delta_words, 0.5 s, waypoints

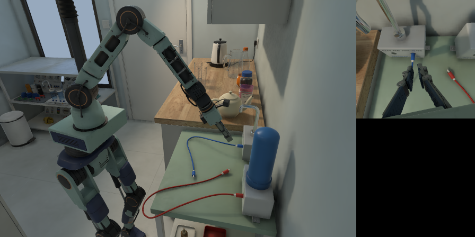R 205 599 850, 54 84 2, 6 -1 -100, 15. Camera 716, -2 50 86, 100 4 0

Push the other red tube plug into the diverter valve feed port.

R left 29 down 6 near 66 tipaway 1 ccw 8 tipright 3 open 5
